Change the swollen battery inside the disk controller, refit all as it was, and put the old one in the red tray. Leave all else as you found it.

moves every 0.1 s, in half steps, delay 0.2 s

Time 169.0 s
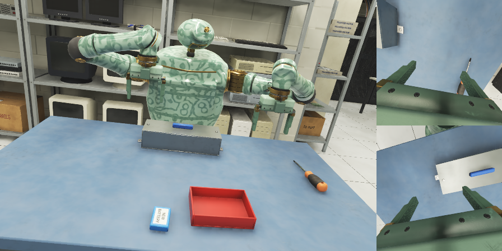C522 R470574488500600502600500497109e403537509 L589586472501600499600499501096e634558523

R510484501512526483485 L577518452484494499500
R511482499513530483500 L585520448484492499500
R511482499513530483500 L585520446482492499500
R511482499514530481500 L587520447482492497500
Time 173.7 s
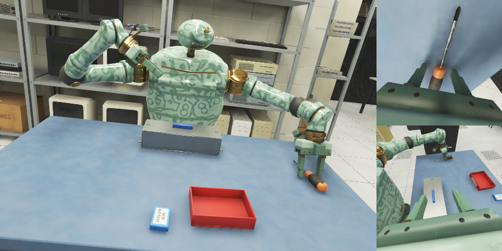C522 R484548482582557492501486401062e392563514 L624615449503597474599500511060e638576532

L499498502500500500460
L499498502500500500460
L500498500500500500490
L500498500500500500490
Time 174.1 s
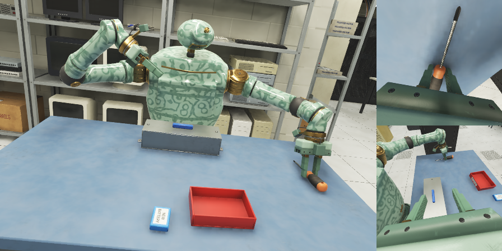C522 R484548482582557492501486401062e392563514 L624615449503597474599500511027e638575532

L499498502500500500490
L499498502
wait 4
L499476502
L499450502
L498422501
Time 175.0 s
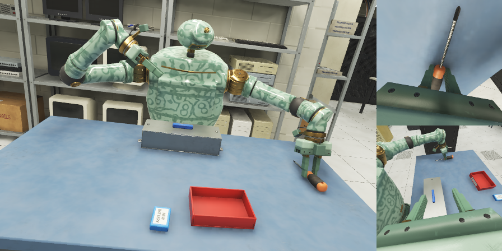C522 R484548482582557492501486401062e392563514 L624615449503597475599500511026e638575532

L491404502500504500500
L475400505497512503500
L455408510494518505500
L437426515494526507500
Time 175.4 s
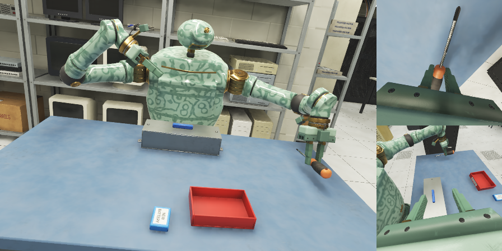C522 R484548482582557492501486401062e392563514 L621594449501596473600501507026e637568529

L424448517493532508500
L420466518491534510500
L419478519491534510500
R499498502 L419484519493534510500
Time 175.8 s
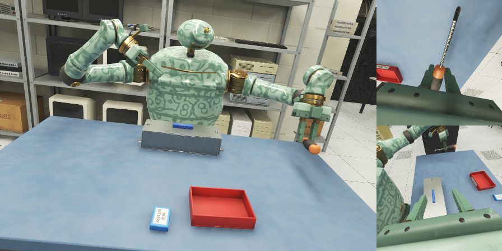C522 R484548482582557493501486401062e392563514 L608583452491595469599505487026e637565528

L417486519493534510500
L417488519491536510500e491516487
L418488521491536510500e488518484
L420486522491534510500
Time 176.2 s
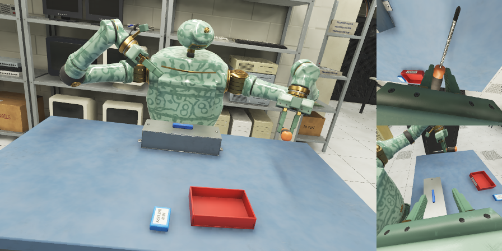C522 R484548482582557493501486401062e392563514 L590579456477592467592510462026e636567526

L420484522491534510500
L421486520493534510500
L421486520493534510500
L420484522491534510500
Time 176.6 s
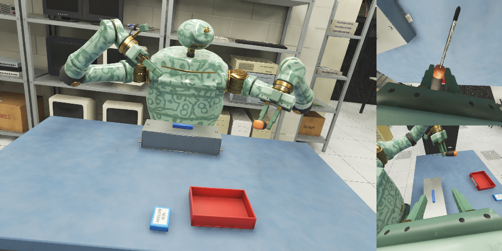C522 R484548482582557492501486401062e392563514 L572576461462587469578512438026e632569522

L420484524491534510500
L420484522491534510500e467520465
L422484523491534510500e461522463
L422486523491534510500
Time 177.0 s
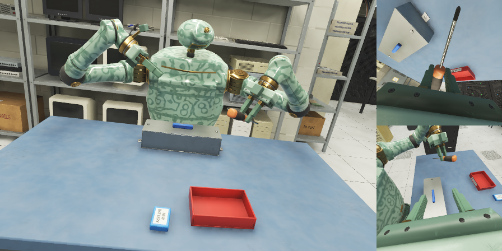C522 R484548482582557492501486401062e392563514 L554573466449582476558512419026e626572514

L422484524491534510500
L422484524491534510500
L422484524491534510500
L422484523491534510500
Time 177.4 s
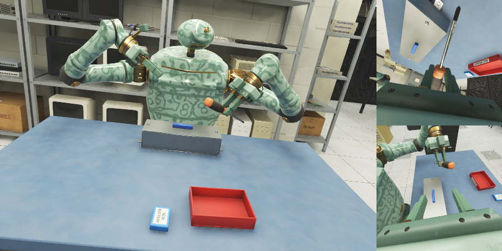C522 R484548482582557492501486401062e392563514 L535570471437576487531509405026e616576506

L424484523491532510500e439518465
L424486525491532510500
L429486522493532510500
L444488519493526508500
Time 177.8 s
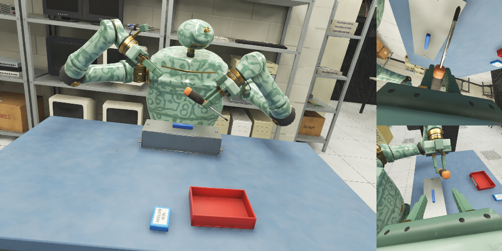C522 R484548482582557492501486401062e392563514 L517567476430571499505504400026e603578499

L462492516494516505500
L481494509497508503500
hold
hold
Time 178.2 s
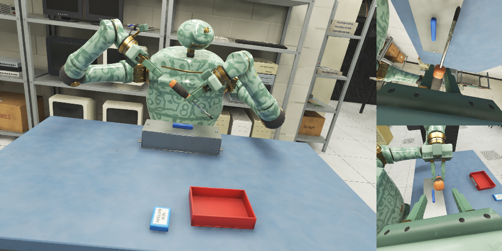C522 R484548482582557492501486401062e392563514 L508565479428569507491500400026e595579495

hold
hold
R518508501502502501500
R537518503506504502500
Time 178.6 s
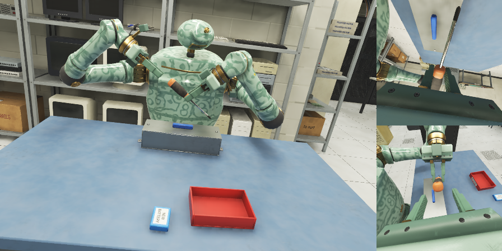C522 R484548482582557492501486401062e392563514 L508565479427568507490500400026e595579496

R549526502506504502500
R554532500504504501500
R555536498
R551536497
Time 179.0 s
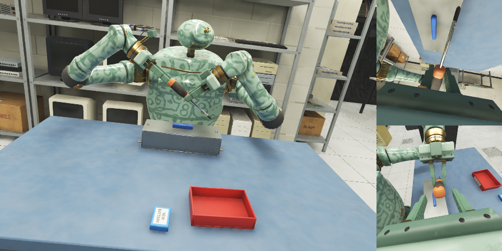C522 R495555481581559492498490401062e397565509 L508565479427568507490500400026e595579496

R545530497
R534524498
R518514501
R506502502
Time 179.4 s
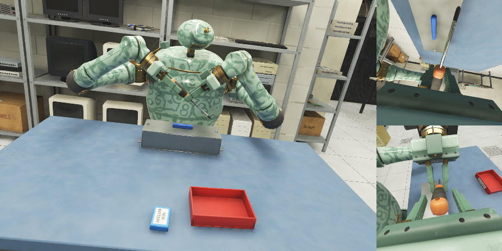C522 R504561480581559492498490401062e402568505 L508565479427568507490500400026e595579496

hold
R499498502500500500460
R499498502500500500460
R499498502500500500460
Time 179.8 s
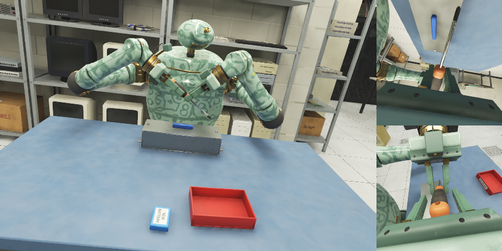C522 R504561481581559492498490401039e403569505 L508565479427568507490500400026e595579496

R499500502500500500469
hold
hold
R499498502
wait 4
R499498504
hold
hold
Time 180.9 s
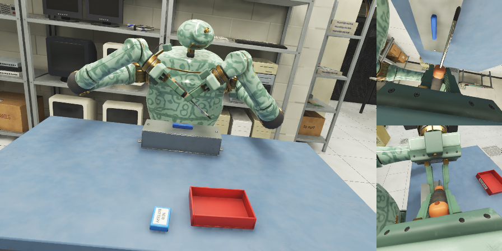C522 R504561480581559492497490401031e403569505 L508565479427568507490500400026e595579496

L500500500500500500529
hold
hold
hold
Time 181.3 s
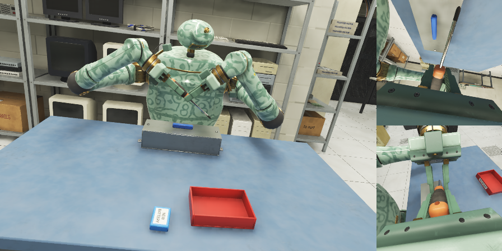C522 R504561481581559492498490401031e403569505 L508565479427568507490500401055e595579496

L504496501
L516484501
L534470500500500500481
L558460494499500496500
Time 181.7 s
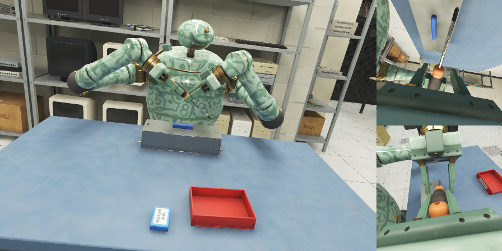C522 R504561481581559492498490401031e403569505 L509564479427568507490500400055e596578496

R502498501 L580460491500500492500e548458514
R508498502503506503500 L593486490500498485500e556466523
R513498504507512506500 L600516488499498477500e562472531
R520496504510520509500 L605532485498498472500e561474535
